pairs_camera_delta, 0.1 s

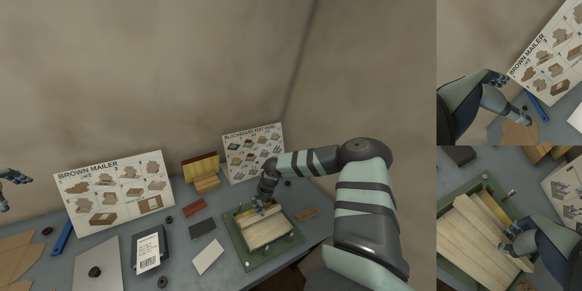R 190 301 654, 22 97 7, -31 1 95, 13, tips 12 26 104, 20 52 105, 5 52 105, -8 35 48. L -574 135 414, 0 80 60, 38 56 -74, 81, tips 13 10 103, 18 -89 104, 3 -89 105, -11 -90 102. Base. Head -22 37. Camera 717, 0 -80 -60

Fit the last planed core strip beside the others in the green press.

R: position x=+1 y=+0 z=+2 rotation rx=-5.5 ry=+1.5 rz=-2.0 grip=-13 thumb thumb_x=+2 thumb_y=+16 thumb_z=-5 index index_x=-1 index_y=-8 index_z=-3 middle middle_x=+0 middle_y=-8 middle_z=-4 ring ring_x=+0 ring_y=+1 ring_z=-1 | L: position x=+0 y=+0 z=+0 rotation rx=+0.0 ry=+0.0 rz=+0.1 | base forward=+0 left=+0 turn_left=+0.0
